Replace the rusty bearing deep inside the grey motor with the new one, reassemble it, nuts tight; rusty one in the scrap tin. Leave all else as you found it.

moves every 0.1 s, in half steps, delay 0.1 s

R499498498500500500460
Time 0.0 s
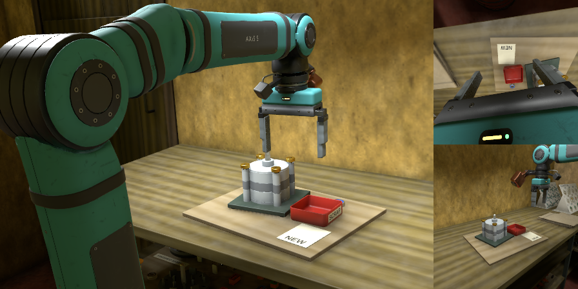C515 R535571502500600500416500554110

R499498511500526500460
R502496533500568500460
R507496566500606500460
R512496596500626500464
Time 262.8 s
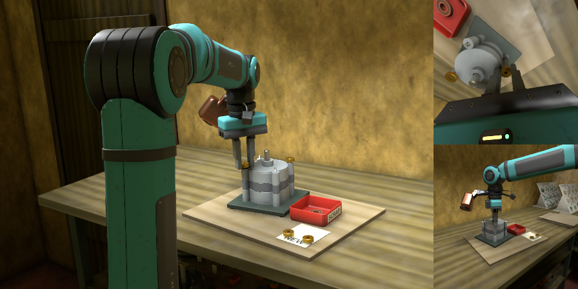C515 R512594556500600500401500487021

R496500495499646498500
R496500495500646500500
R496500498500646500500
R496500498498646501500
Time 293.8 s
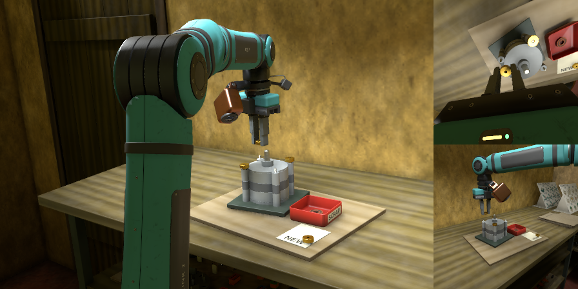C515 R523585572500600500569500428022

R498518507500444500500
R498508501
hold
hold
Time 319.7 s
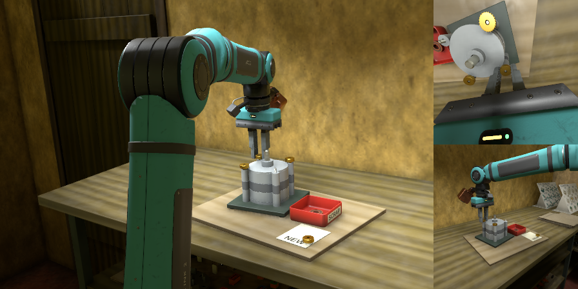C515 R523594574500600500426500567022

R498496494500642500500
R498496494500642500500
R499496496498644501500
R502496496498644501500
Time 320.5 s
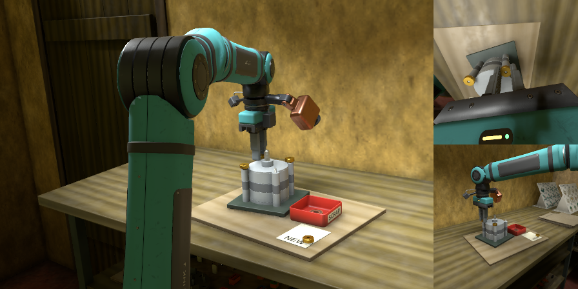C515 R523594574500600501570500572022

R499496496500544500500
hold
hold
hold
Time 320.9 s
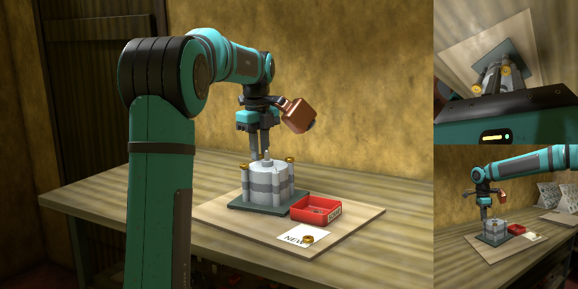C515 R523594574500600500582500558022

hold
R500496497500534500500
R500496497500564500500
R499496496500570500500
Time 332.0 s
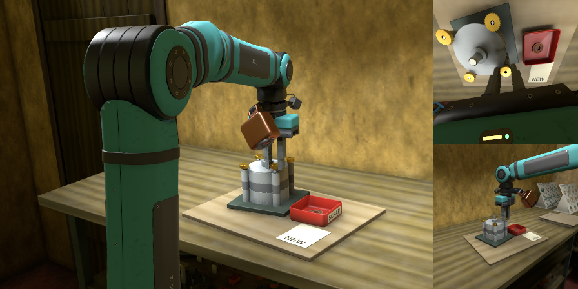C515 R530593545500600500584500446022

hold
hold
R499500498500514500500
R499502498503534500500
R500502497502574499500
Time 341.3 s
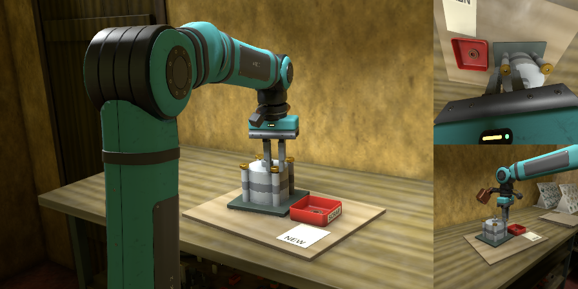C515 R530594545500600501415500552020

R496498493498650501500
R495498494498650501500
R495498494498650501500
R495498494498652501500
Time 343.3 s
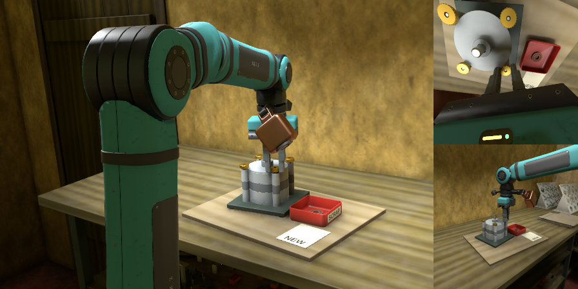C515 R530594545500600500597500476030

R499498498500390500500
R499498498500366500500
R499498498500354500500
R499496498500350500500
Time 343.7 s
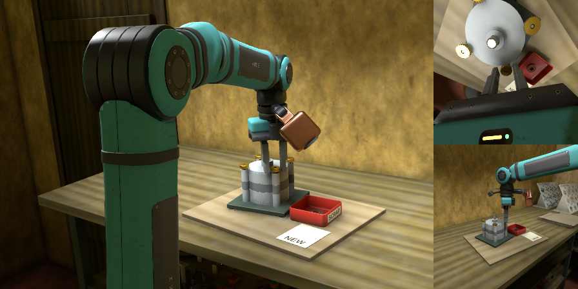C515 R530594545500600500597500523029

R500496497502348499500
R500496497502348499500
R500498497502348499500
R499498498502350499500
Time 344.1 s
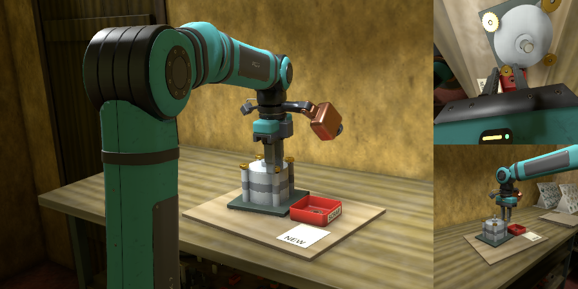C515 R530594545500600500548500588029

R499498498500350500500
R499498498500350500500
R500498497500348500500
R500498497501348502500
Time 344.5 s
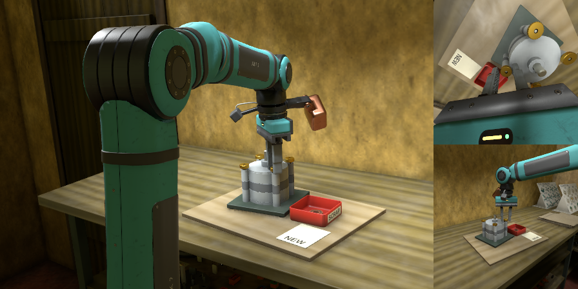C515 R530594545500600499458501591029

R500496497501348502500
R499496498501348502500
R499498498501348502500
R499498498500348500500
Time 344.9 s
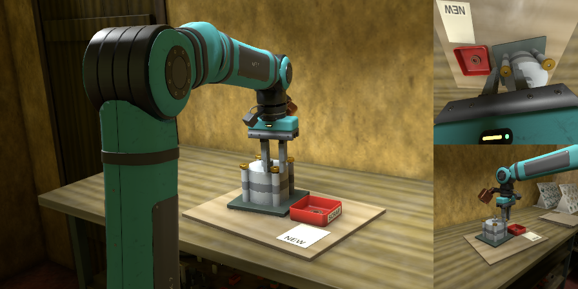C515 R530594545500600500404500529029

R500498497500350500500
R502498499500350500500
R502498499501350502500
R500498500501348502500
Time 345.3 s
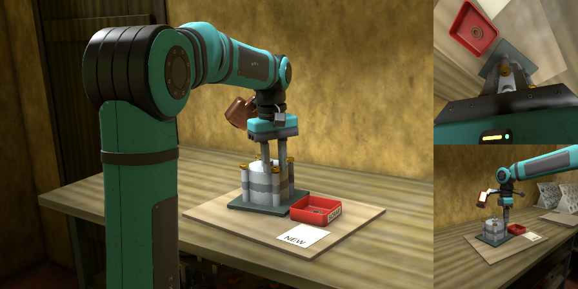C515 R530594545500600500414500449029

R499498498500348500500
R499496498500348500500
R500498497500348500500
R500498497500348500500
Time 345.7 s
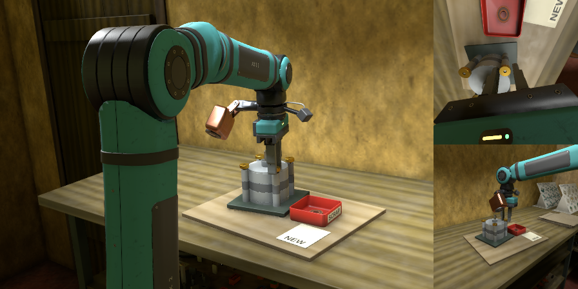C515 R530594545500600501481501402029

R500498497499348498500
R499498498499350498500
R499498498499356498500
R499498498500396500500
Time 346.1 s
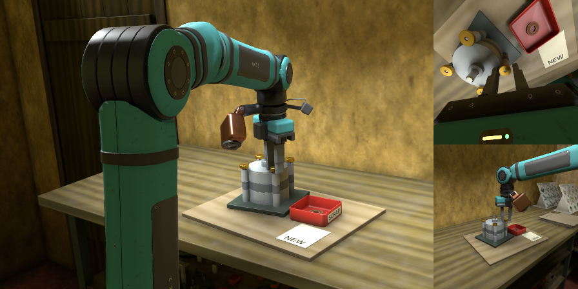C515 R530594544500600501552500414029

R499496498500440500500
hold
hold
hold
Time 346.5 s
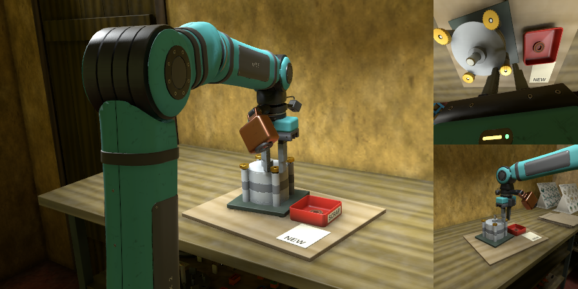C515 R530594545500600500584500446029

hold
R500498497500516500471
R500498497500536500500
R500498497500574500500
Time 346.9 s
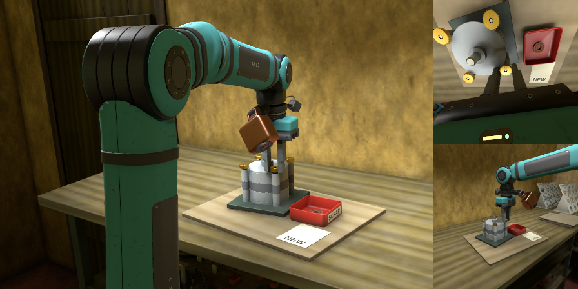C515 R530594545500600500581500441022

R499498498500608500500
R499498498500634500500
R500498497500646500500
R500498497500650500500
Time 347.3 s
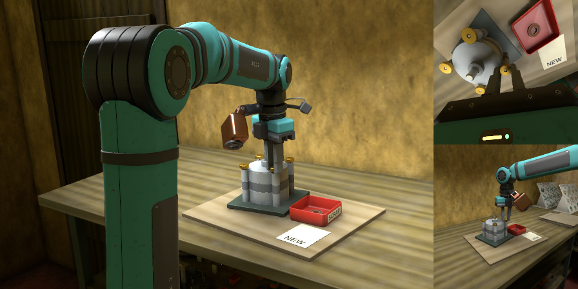C515 R530594545500600500528500404022

R500498497500652500500
R500498497500652500500
R502498496500652500500
R500498494500652500500
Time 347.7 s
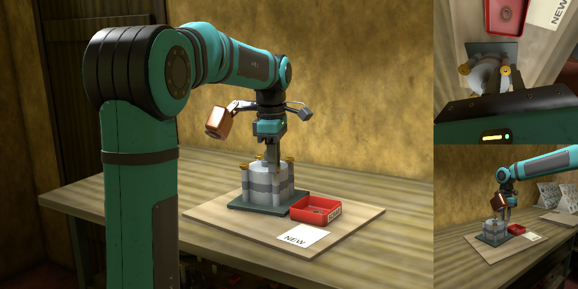C515 R530594545500600500457500410022

R500498494500652500500
R500498494500652500500
R499498493500650500500
R499498493500650500500
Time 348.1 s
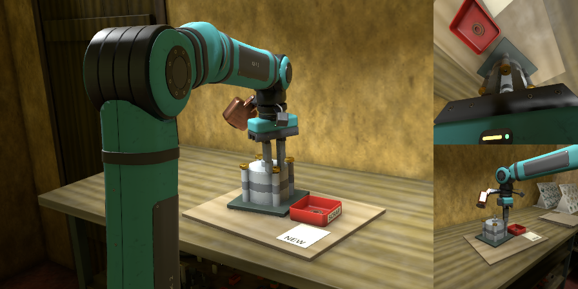C515 R530594545500600500402500482022

R499498493500652500500
R499498493500652500500
R496498493500652500500
R496498493500652500500
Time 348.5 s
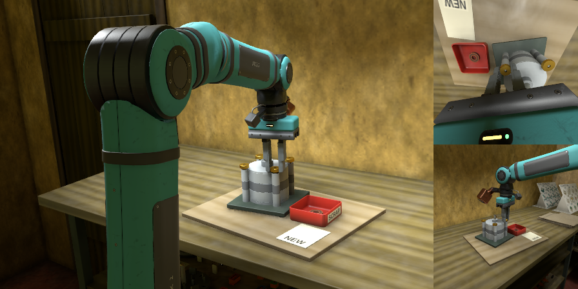C515 R530594545500600500415500552022

R496498493498652501500
R495498494500652503500
R495498494500650503500
R495498494500650503500
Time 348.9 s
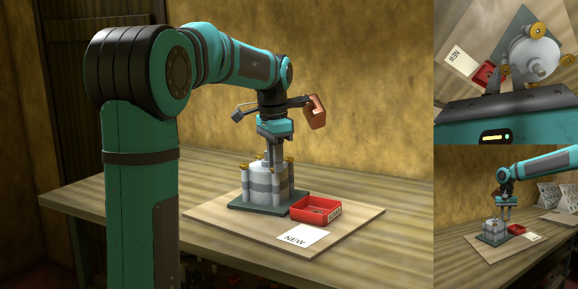C515 R530594545501600500492500600022

R496498495500650503500
R495498497498652501500
R495498497498652501500
R495498497498652501500
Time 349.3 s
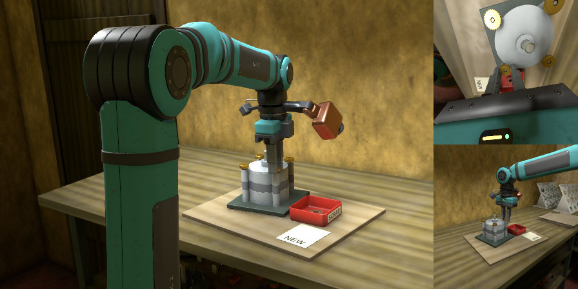C515 R530594545500600500569499573022

R496498498498652501500
R496498498501652502500
R496498498501644502500
R497498500501604502500
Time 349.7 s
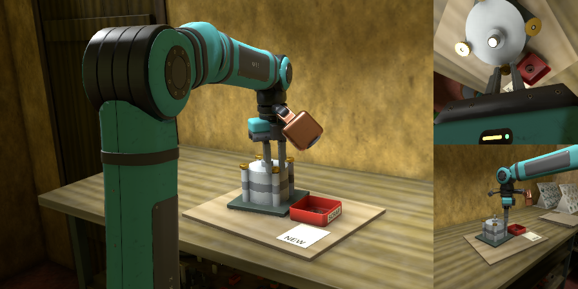C515 R530594544501600500600499498022

R497498500500560503500
hold
hold
hold
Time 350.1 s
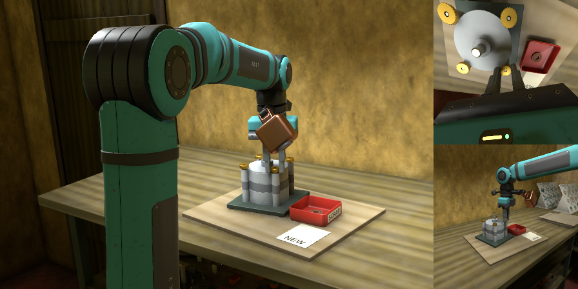C515 R530594544500600500596500472022

hold
R499498498500492500510
R499498498500478500508
R499498498501440502500
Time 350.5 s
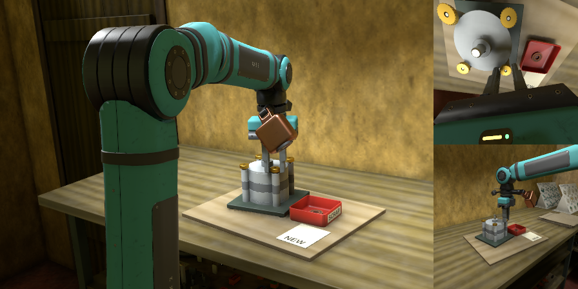C515 R530594545500600500597500475030

R499498498501402502500
R499498498500374500500
R499498498500362500500
R499498498500358500500
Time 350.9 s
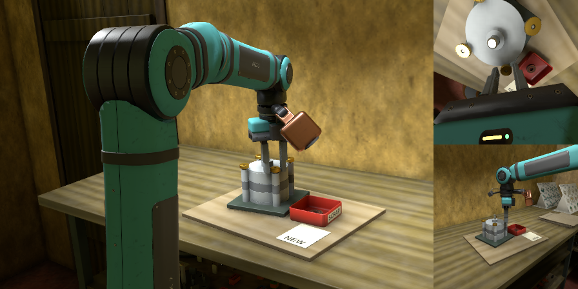C515 R530594545500600500594500534030

R500498497502356499500
R500496497502356499500
R500496497502356499500
R499496498500356500500
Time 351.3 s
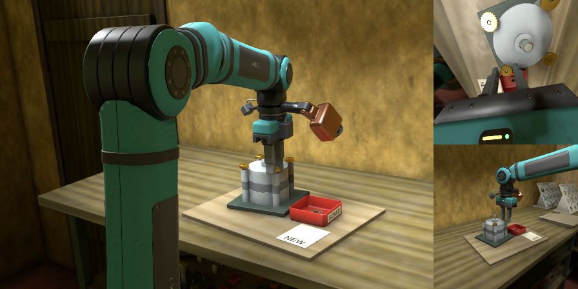C515 R530594545500600500551500586030

R499498498500356500500
R499498498500356500500
R500498497503356500500
R500498497501356502500
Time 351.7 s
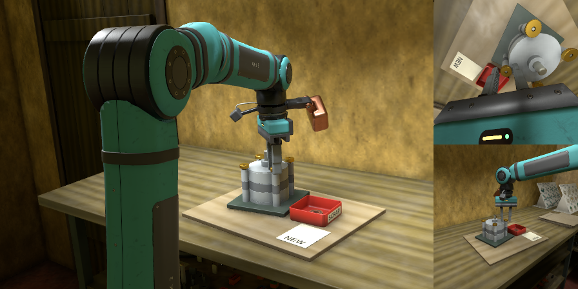C515 R530594545500600499474501596030

R500498497501356502500
R499498498500356500500
R499498498502356499500
R499496498500356500500
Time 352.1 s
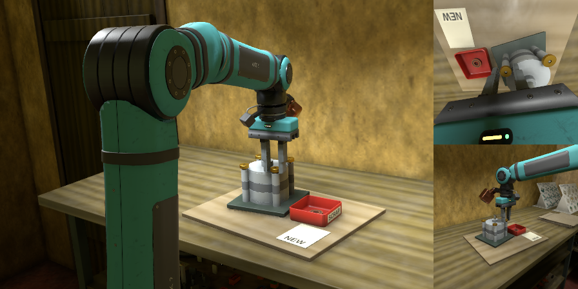C515 R530594545500600500413500549030

R500496497501356502500
R502498499501356502500
R502498499501356502500
R499498498500356500500
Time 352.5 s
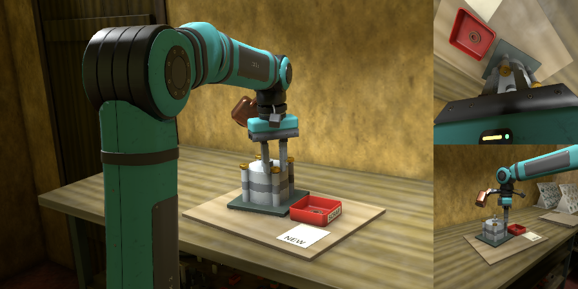C515 R530594545500600500408500462030

R499498498500356500500
R499498498500356500500
R500498497500356500500
R500498497500356500500
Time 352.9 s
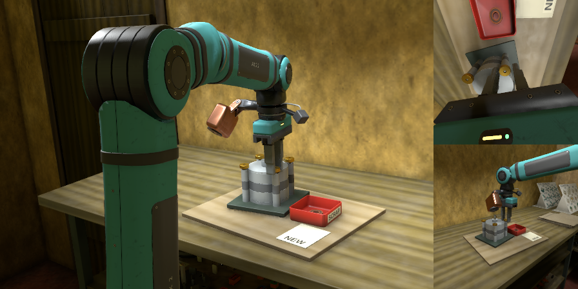C515 R530594545500600501463501407030

R500498497500356500500
R500498500499356498500
R500498500499362498500
R500498500499400498500
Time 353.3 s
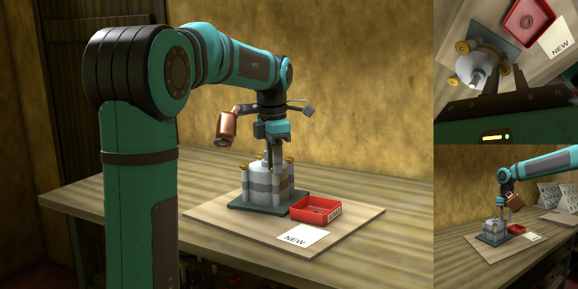C515 R530594545500600501540500408030

R499496498500442500500
hold
hold
R500498497
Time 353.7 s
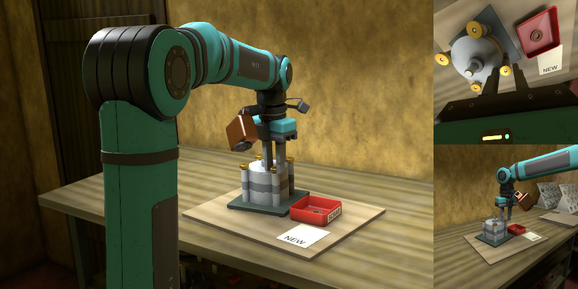C515 R530594545500600501561500421030

hold
R500498497500502500470
R499498498500508500500
R499498498500522500500
R499498498500558500500
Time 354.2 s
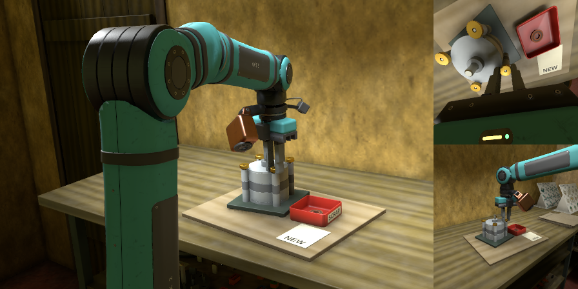C515 R530594545500600500561500420021

R500498497500594500500
R500498497500622500500
R500498497500636500500
R500498497500640500500
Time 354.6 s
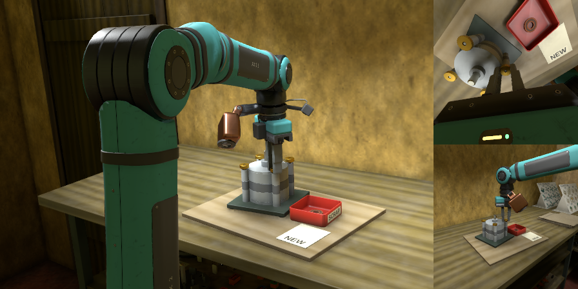C515 R530594545500600500514500401020

R500498497500642500500
R500498497500642500500
R499498496500642500500
R499498496500642500500
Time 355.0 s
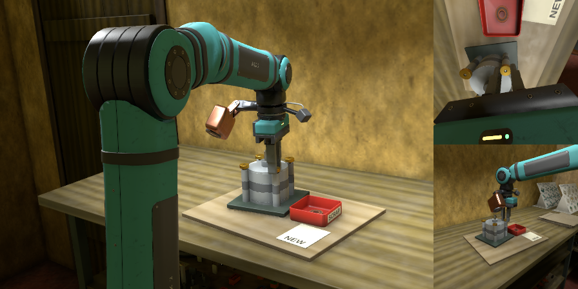C515 R530594545500600500448500414020

R500498494500642500500
R500498494500642500500
R499498493500642500500
R498498494500642500500
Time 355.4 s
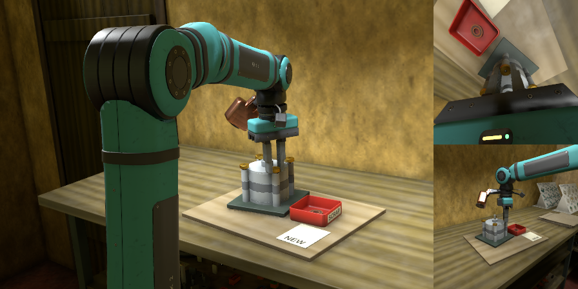C515 R530594545500600500403500476020

R498498494500642500500
R498498494500642500500
R498498494500642500500
R498498494500644500500
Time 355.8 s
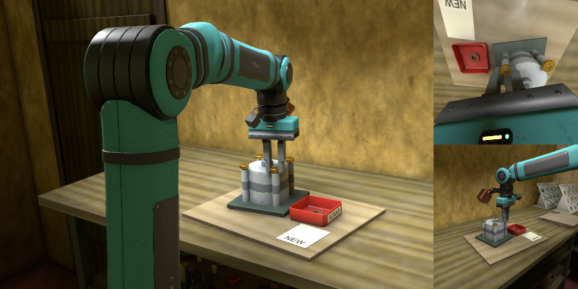C515 R530594545500600500414500551020

R496498495500644500500
R496498495500644500500
R496498495498646501500
R497498497498646501500
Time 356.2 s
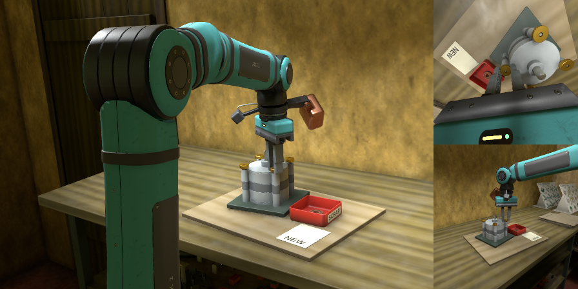C515 R530594545500600501483499599021

R500498497498646501500
R502498496500646500500
R500498494500640500500
R499498496500612500500
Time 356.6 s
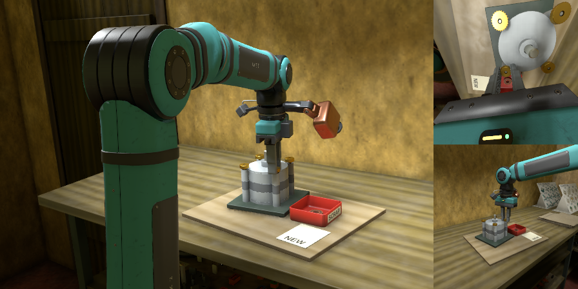C515 R530594545500600501558499581021

R499498496498578501500
R499498496498542501500
R497498497498520501500
hold
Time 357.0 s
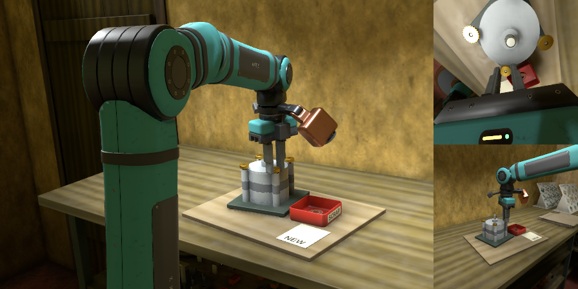C515 R530594545500600501587500550022

R497498497
hold
hold
R497498497500532500500
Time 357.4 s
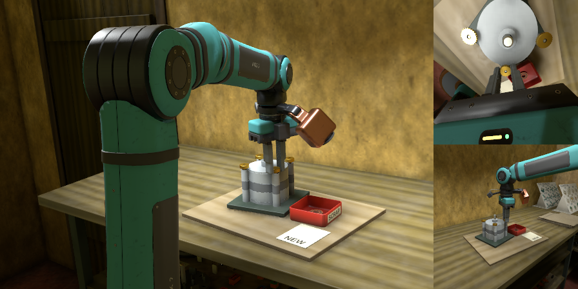C515 R530594545500600500588500548021

R497498497500562500500
R497498497500568500500
R497498497498554501500
R497498497498534501500
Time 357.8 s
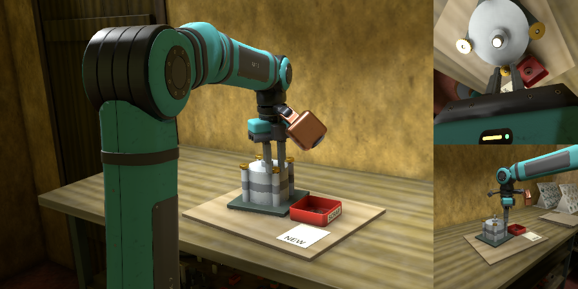C515 R530594545501600500598499521021

hold
hold
hold
hold
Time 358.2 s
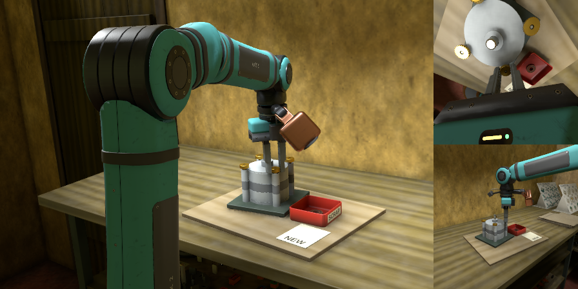C515 R530594545500600500599500514021

R497498497501504502510
hold
hold
hold
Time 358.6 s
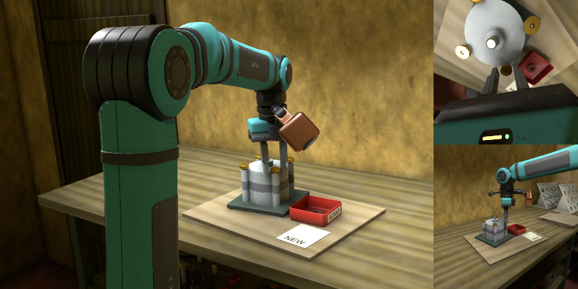C515 R530594545500600500599500512031

R500494500500500500500
R499476498
R499450498500500500540
R500416503500500500540
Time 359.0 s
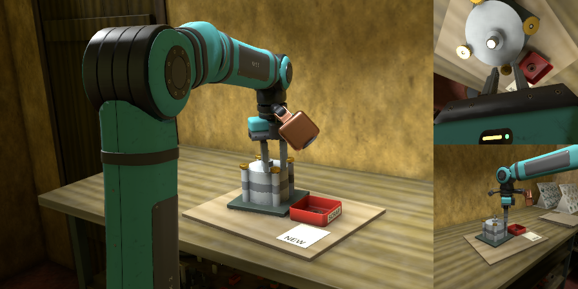C515 R530592545500600500599500512040

R498390510500500500540
R495378534
R489380557
R484408583
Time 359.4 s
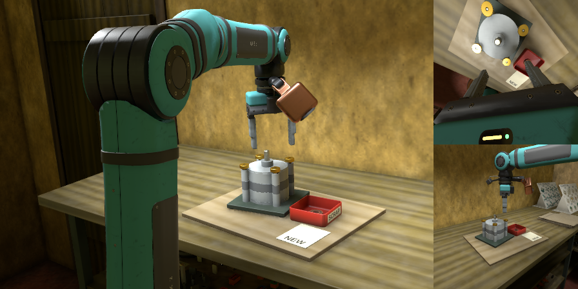C515 R529574549500600500599500512080

R484442594
R484482583
R489506560
R492514533
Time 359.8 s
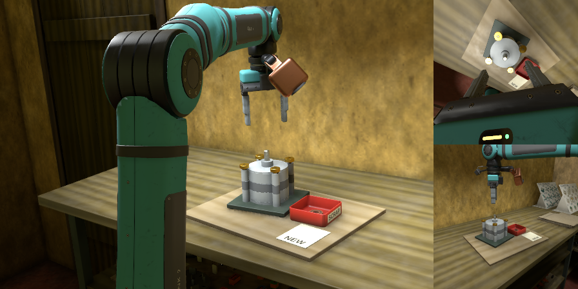C515 R527568562500600500599500512080

R496512514
R498506504
hold
hold
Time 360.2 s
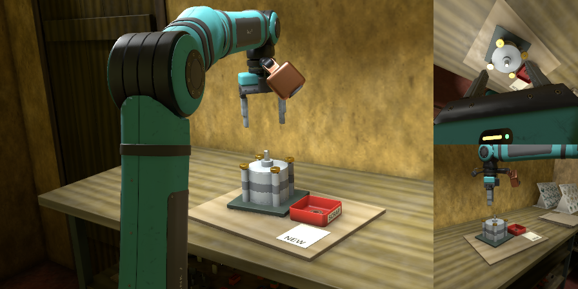C515 R526570564500600500599500512080

hold
hold
hold
hold
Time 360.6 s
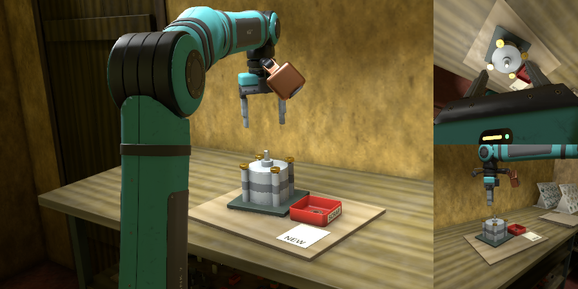C515 R526570564500600500599500512080

hold
hold
hold
hold
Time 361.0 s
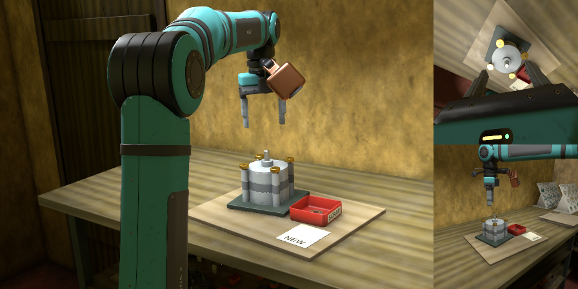C515 R526570564500600500599500512080

done
